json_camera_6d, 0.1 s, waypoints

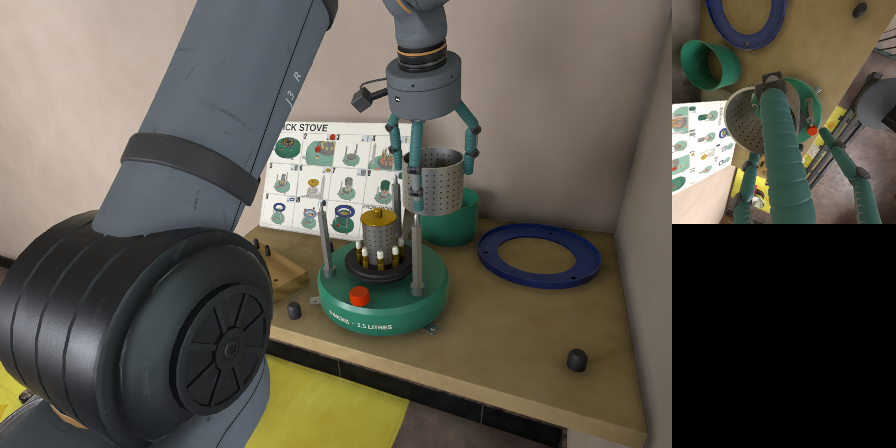R 153 -71 670, 19 73 66, 61 44 -66, 119. Base. Camera 523, -11 -88 -46
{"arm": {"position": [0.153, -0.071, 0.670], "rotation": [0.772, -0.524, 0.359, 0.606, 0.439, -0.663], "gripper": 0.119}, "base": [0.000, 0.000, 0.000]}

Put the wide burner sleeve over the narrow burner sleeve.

{"arm": {"position": [0.084, -0.077, 0.680], "rotation": [0.777, -0.521, 0.353, 0.600, 0.444, -0.665], "gripper": 0.111}, "base": [0.000, 0.000, 0.000]}
